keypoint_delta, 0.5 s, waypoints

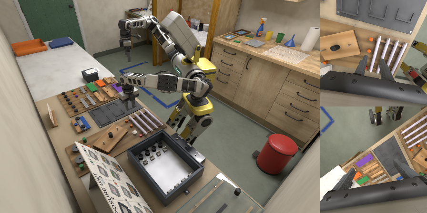R -220 545 1210, 0 100 0, 29 0 -96, 110. L -178 731 877, 0 100 0, 78 0 63, 34. Base. Camera 888, 1 64 77, 100 -1 0

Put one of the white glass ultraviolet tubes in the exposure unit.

R500500500 L538600475500499501500499501 B500500500
